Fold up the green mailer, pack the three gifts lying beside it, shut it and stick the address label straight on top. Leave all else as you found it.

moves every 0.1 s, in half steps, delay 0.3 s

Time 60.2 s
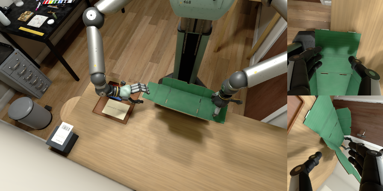C562 R481713362586551506543422546072t500454645i523544647m500544646r477544647e428624423 L581732347500600500463500407072t500546645i523457646m500456646r477457646e641619352

R509522514458468526500 L447498525
R509526510458468526500 L447498525
R511528507460468527500 L446496523
R512532507460468527500e499498504 L447496525
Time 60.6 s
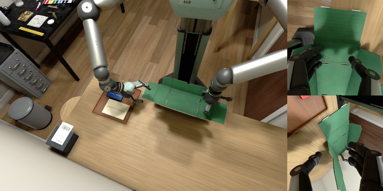C562 R481717365573568506541450576072t500454645i523544647m500544646r477544647e425617425 L570731352500600500463500407072t500546645i523457646m500456646r477456646e630620349

R512532505458468526500e496506507 L447496525
R510530505461472522500e495514510 L453498523
R506518505477482515500 L471498515
R505506503492494507500
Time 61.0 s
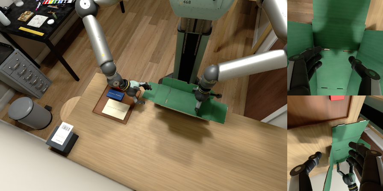C562 R483724366558582498527484595072t500454645i523544647m500544646r477544647e424616427 L558731357500600500463500407072t500546645i523457646m500456646r477456646e618622348

R504498501
L504500499
hold
hold
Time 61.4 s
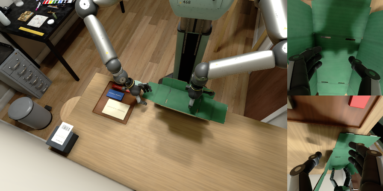C562 R484727367550586491517500599072t500454645i523544647m500544646r477544647e424617428 L552731359500600500463500407072t500546645i523457646m500456646r477456646e614623348

hold
hold
R502498499
hold
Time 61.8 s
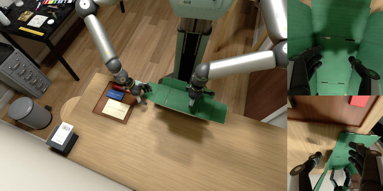C562 R484727367551586491517500599072t500454645i523544647m500544646r477544647e424617428 L552731359500600500463500407072t500546645i523457646m500456646r477456646e614623348

R502498501
hold
R508498498 L502502501t500503500i500496500m500496500r500496500
R516498491 L503510503t500507500i500492500m500493500r500493500
R526498488 L503516503t500510500i500490500m500490500r500490500
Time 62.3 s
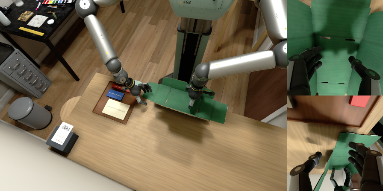C562 R484727367551586491517500598072t500454645i523544647m500544646r477544647e424617428 L552731359500600500463500407072t500546645i523457646m500456646r477456646e614623348

R528498487 L503518503501502502500t500510500i500491500m500491500r500491500
R530498489 L503518503i500494500
R531498491 L505518503500500500500
R530498495 L503516503
